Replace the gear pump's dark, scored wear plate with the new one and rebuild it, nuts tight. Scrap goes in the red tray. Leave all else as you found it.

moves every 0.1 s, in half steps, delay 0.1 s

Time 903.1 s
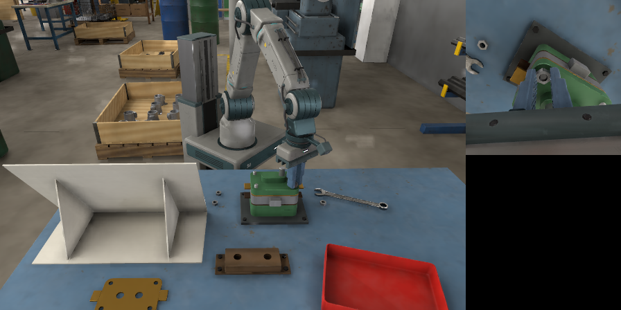C530 R540630436499600500434499425016e514532511

R499500501501384501500
R499500501501384501500
R499500501500382500500
R499500501500382500500
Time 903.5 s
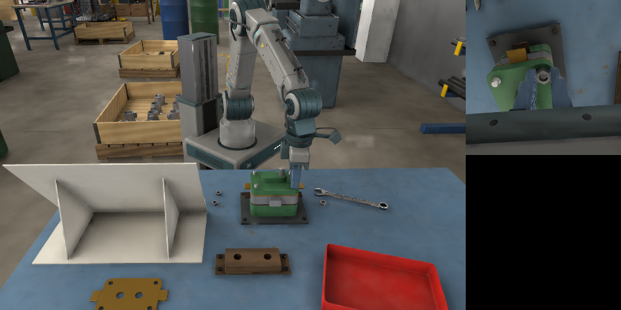C530 R540630436499600500522500403016e510532509

R499500501500392500500
R499500501500432500500
R499500501500472500500
hold
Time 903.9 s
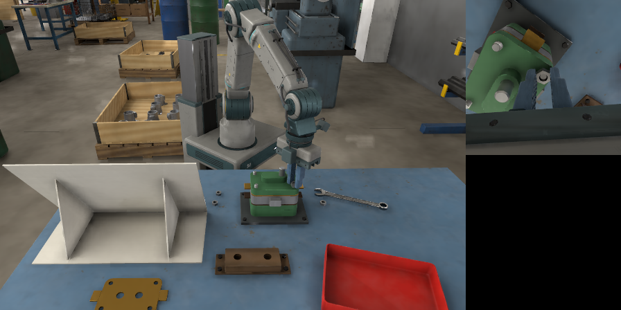C530 R540630436499600500568500426016e508532509

hold
R499500501500502500510
R499500501500502500508
hold
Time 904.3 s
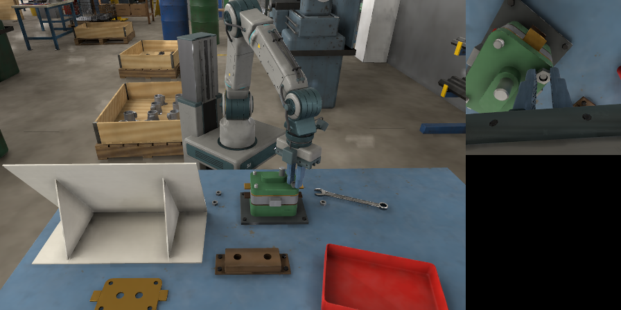C530 R539630436499600500568500427026e508532509

hold
R501500499500508500500
R501500499500548500500
R500500500500590500500
